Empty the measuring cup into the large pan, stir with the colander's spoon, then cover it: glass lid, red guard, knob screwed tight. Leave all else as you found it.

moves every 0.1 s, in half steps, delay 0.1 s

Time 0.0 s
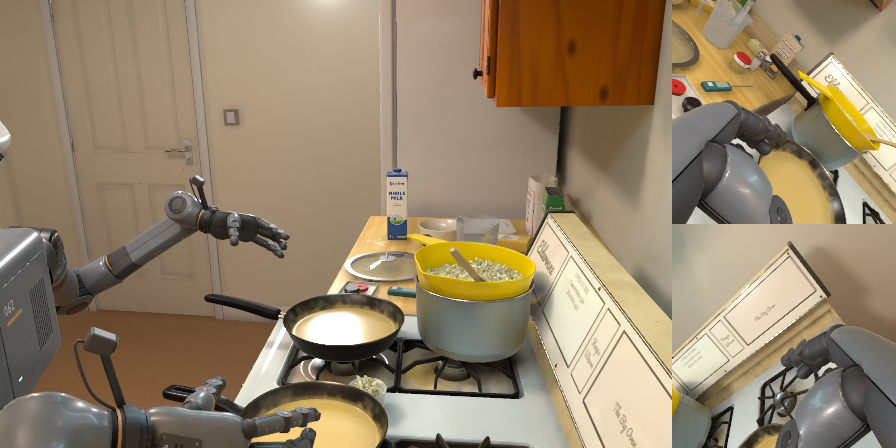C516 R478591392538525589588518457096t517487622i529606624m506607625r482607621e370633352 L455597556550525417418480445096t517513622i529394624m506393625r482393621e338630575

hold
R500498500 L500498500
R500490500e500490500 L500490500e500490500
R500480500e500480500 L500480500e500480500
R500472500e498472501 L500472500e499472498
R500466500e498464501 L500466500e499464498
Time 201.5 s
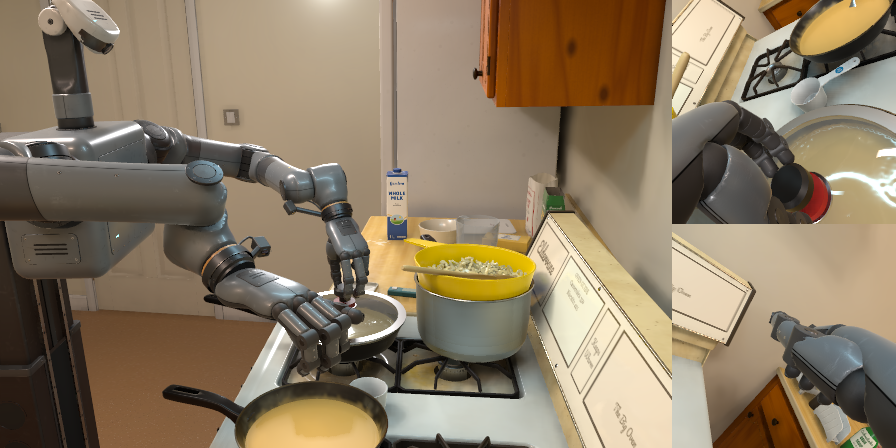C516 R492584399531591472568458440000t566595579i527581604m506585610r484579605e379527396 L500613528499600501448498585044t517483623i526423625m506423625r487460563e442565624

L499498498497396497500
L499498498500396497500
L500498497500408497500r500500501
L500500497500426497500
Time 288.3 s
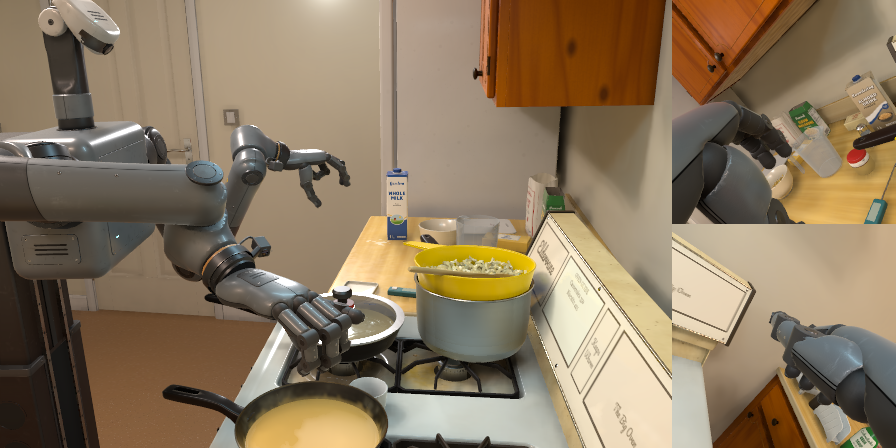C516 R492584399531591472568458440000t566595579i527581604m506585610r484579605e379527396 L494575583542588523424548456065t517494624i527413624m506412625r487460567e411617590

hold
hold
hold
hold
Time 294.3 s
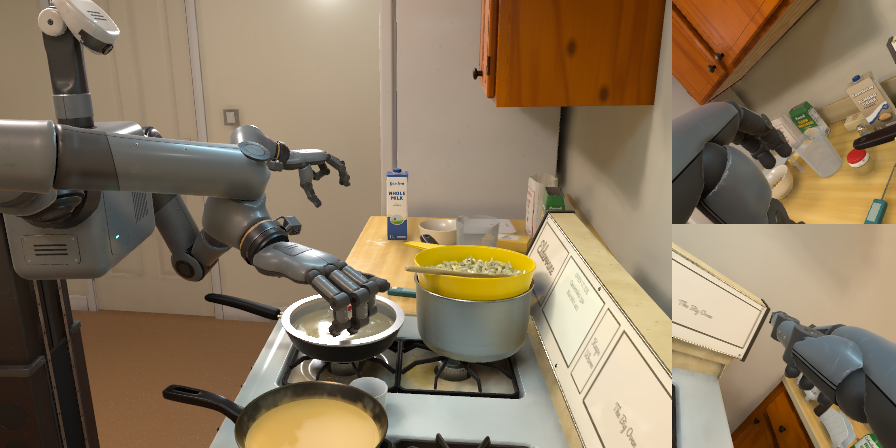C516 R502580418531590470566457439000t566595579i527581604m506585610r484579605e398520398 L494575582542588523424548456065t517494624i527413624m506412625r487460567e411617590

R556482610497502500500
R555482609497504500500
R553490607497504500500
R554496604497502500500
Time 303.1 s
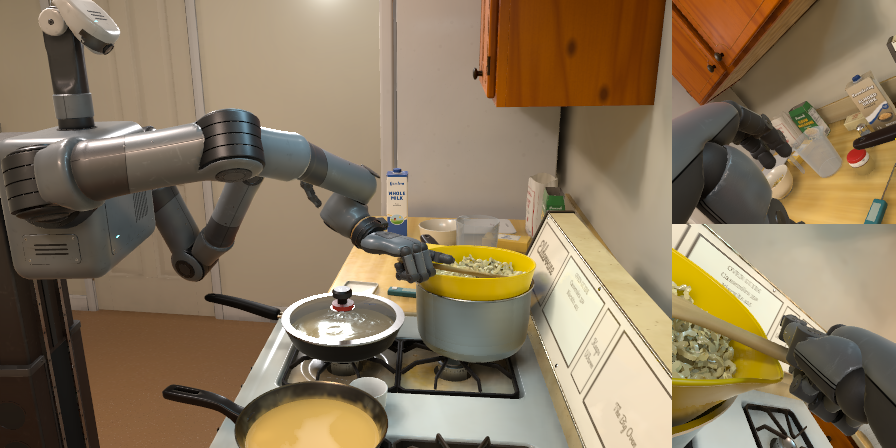C516 R536602497531588464562452438000t557600578i525548563m506548562r486546559e462531464 L494576583542588523424548456065t517494624i527413624m506412625r487460567e410616590

Rm500501497
Rm500501497r500501497
Ri500501497m500501497
Rm500501497r500501497
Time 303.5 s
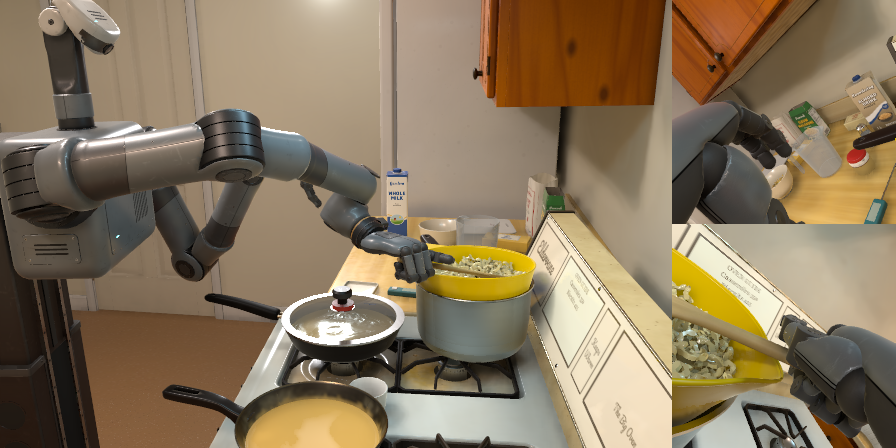C516 R536602497531588464562452438000t557600578i525548562m506547560r486546558e462531464 L494576583542588523424548456065t517494624i527413624m506412625r487460567e410616590

Rm500501497r500501497
Ri500501497m500501497
Rm500501497r500501497
Rm500501497
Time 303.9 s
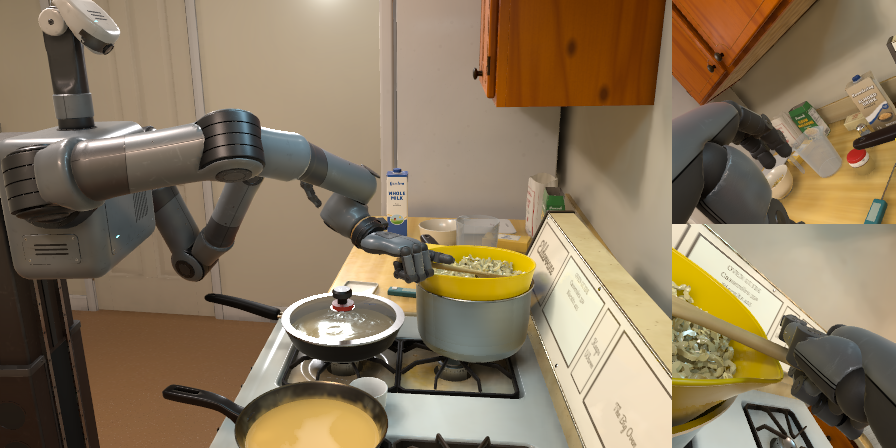C516 R536602497531588464562452438000t557600578i525547560m506545557r486545556e462531464 L494576583542588523424548456065t517494624i527413624m506412625r487460567e410616590

Rm500501497r500501497
Ri500501498m500501497
Rm500501497r500501497
Ri500501498
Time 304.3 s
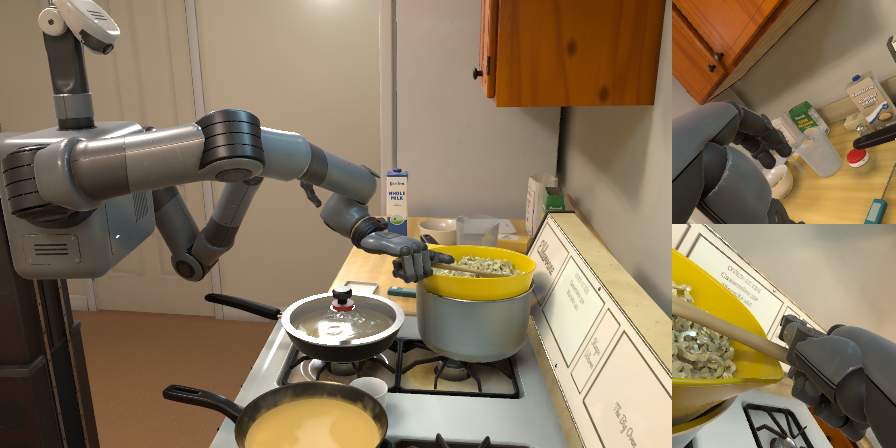C516 R536602497531588464563452438000t557600578i525547559m506544555r486544554e462531464 L494576583542588523424548456065t517494624i527413624m506412625r487460567e410616590

Ri500501498
Ri500501498r500501497
Ri500501498
Ri500501498
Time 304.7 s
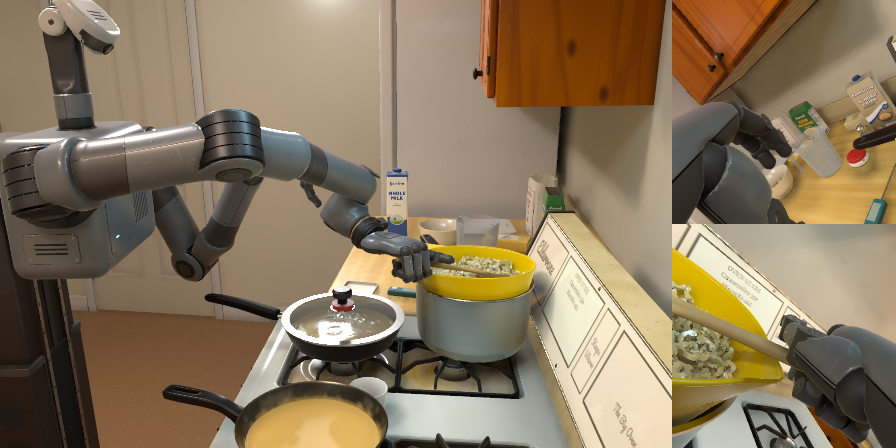C516 R536602497531588464563452438000t557600578i525546558m506544554r486543552e462531464 L494576583542588523424548456065t517494624i527413624m506412625r487460567e410616590

Ri500501498r500501497
Ri500501498
hold
Rr500501498
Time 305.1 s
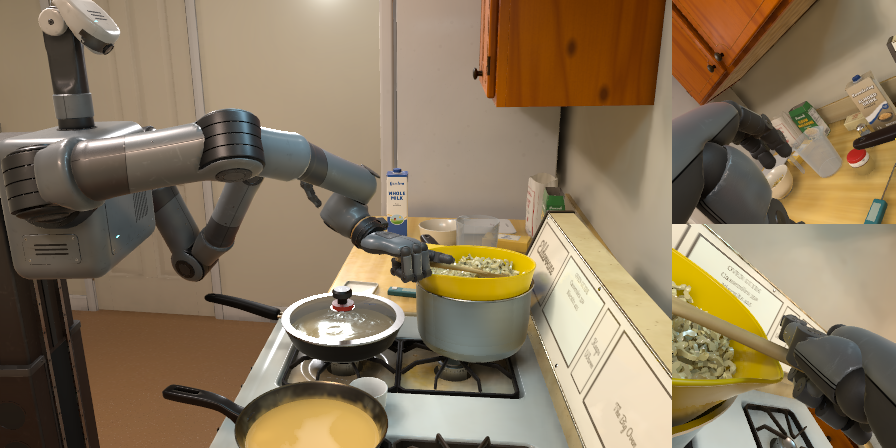C516 R536602497531588464563452438000t557600578i525546558m506544553r486542550e462531464 L494576583542588523424548456065t517494624i527413624m506412625r487460567e410616590

Rr500501498
Rr500501498
Rr500502498
Rr500502498
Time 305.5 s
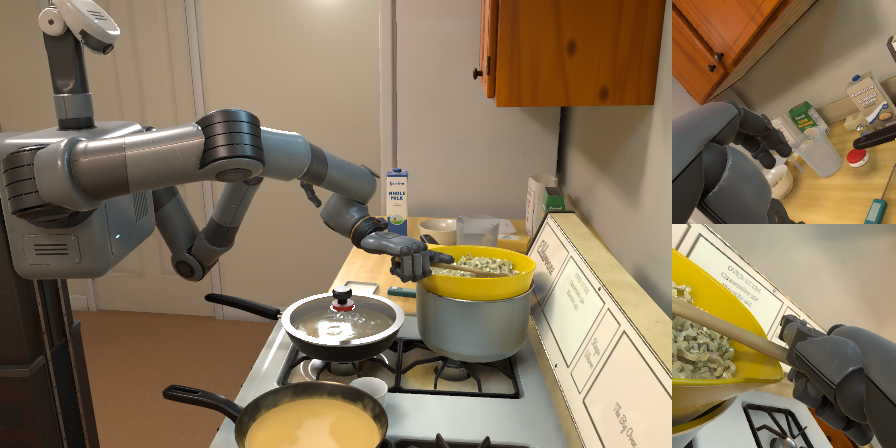C516 R536602497531588464563452438000t557600578i525546558m506544553r486542549e462531464 L494576583542588523424548456065t517494624i527413624m506412625r487460567e410616590

hold
Rr500501498
hold
hold
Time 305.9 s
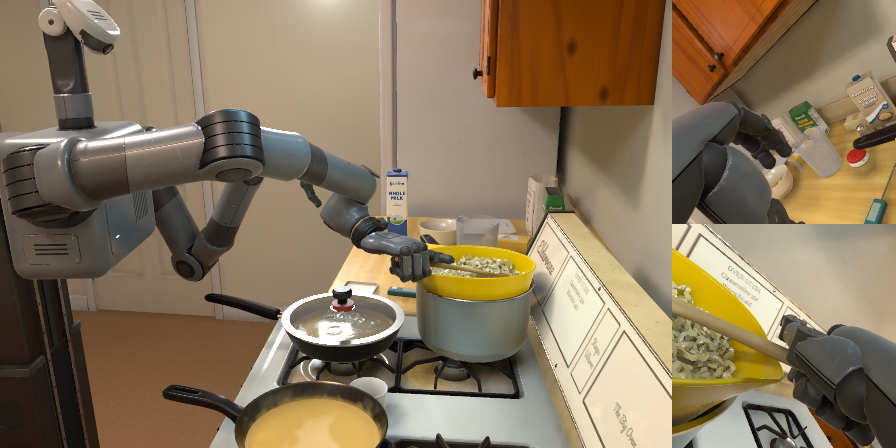C516 R536602497531588464563452438000t557600578i525546557m506544553r486542548e462531464 L494576583542588523424548456065t517494624i527413624m506412625r487460567e410616590

R500498500
R499494498500498500500
R500488497500498503500
R500480494498496504500
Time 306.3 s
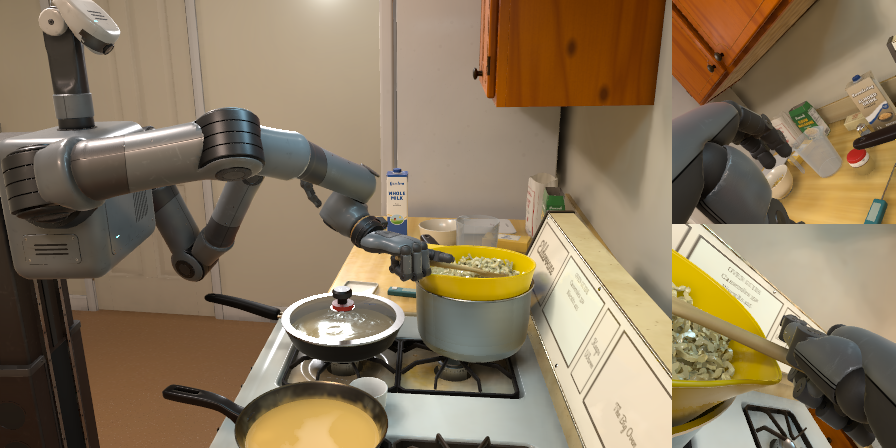C516 R536602496531588464563453439000t557600578i525546557m506544553r486542548e462530464 L494576583542588523424548456065t517494624i527413624m506412625r487460567e410616590

R499470490497496505500
R498464489495494507500
R499458487495492507500
R505462485495490507500
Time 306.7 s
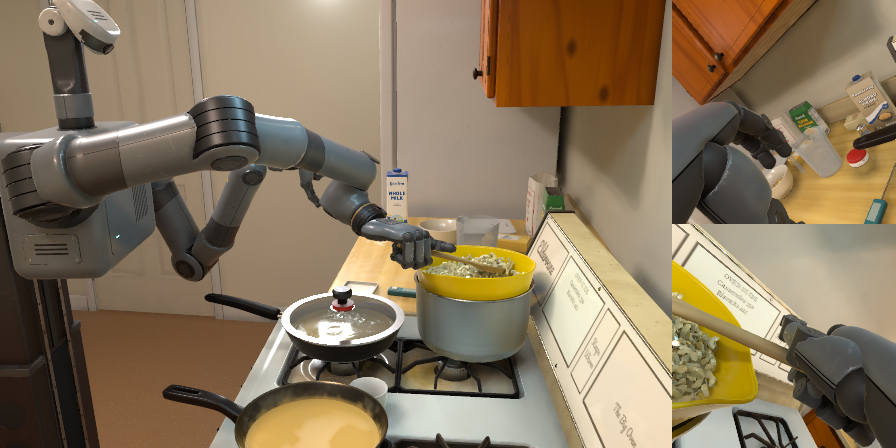C516 R536595494528588462568454443000t557600578i525545557m506544553r486542548e461526461 L494576583542588523424548456065t517494624i527413624m506412625r487460567e410616590

R513466481495486507500
R522476476497478505500
R530482474500470503500
R539490472501466502500
